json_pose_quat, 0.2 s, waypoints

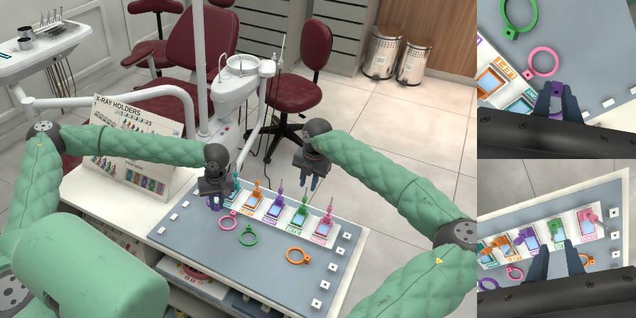R 845 -86 178, 1 1 -100, -6 -100 -1, 26. L 692 168 90, 0 0 -100, -66 75 0, 18. Base. Camera -75 -323 1055, 68 36 -64, 48 -88 1
{"right": {"position": [0.845, -0.086, 0.178], "rotation": [0.004, -0.999, 0.032, -0.005], "gripper": 0.026}, "left": {"position": [0.692, 0.168, 0.090], "rotation": [0.000, -0.352, 0.936, 0.000], "gripper": 0.018}, "base": [0.000, 0.000, 0.000]}

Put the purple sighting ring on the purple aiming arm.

{"right": {"position": [0.812, -0.105, 0.168], "rotation": [0.003, -0.981, 0.193, -0.006], "gripper": 0.038}, "left": {"position": [0.720, 0.140, 0.115], "rotation": [0.000, -0.531, 0.847, 0.000], "gripper": 0.011}, "base": [0.000, 0.000, 0.001]}
